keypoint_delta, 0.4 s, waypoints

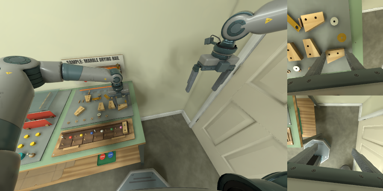R 290 321 360, 0 100 0, 100 0 7, 128. L -161 571 457, 0 100 0, 98 0 20, 69. Base. Camera 598, 0 72 70, 100 0 0

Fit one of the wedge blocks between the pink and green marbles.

R500500500501501500501500500 L498457465482500520516500484 B500500500
